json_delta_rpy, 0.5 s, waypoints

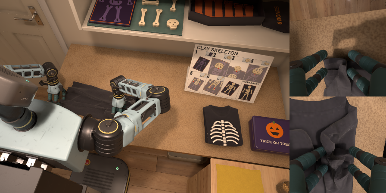R 353 -146 35, -35 0 -94, -94 4 34, 37, tips 19 -26 131, 19 27 131, -19 27 131, -19 -27 132. L 365 232 33, -34 0 -94, 94 -4 -34, 35, tips 18 26 131, 19 -26 131, -19 -27 131, -19 26 131. Base. Camera -107 -388 1164, 47 9 -88, 19 -98 0

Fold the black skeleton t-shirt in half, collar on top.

{"right": {"position": {"x": 33.2, "y": 12.2, "z": 85.6}, "rotation": {"roll": 0.2, "pitch": -14.8, "yaw": 0.0}, "grip": 0.32, "thumb": {"thumb_x": 0.0, "thumb_y": -0.6, "thumb_z": 0.1}, "index": {"index_x": 0.0, "index_y": -1.1, "index_z": -0.1}, "middle": {"middle_x": 0.0, "middle_y": -0.4, "middle_z": -0.3}, "ring": {"ring_x": 0.0, "ring_y": 0.8, "ring_z": 0.4}}, "left": {"position": {"x": 15.9, "y": 20.0, "z": 80.0}, "rotation": {"roll": 0.1, "pitch": -14.8, "yaw": 0.0}, "grip": 0.32, "thumb": {"thumb_x": 0.0, "thumb_y": 0.3, "thumb_z": 0.0}, "index": {"index_x": 0.0, "index_y": -0.3, "index_z": 0.2}, "middle": {"middle_x": 0.0, "middle_y": 1.1, "middle_z": 0.0}, "ring": {"ring_x": 0.0, "ring_y": -0.1, "ring_z": -0.3}}}
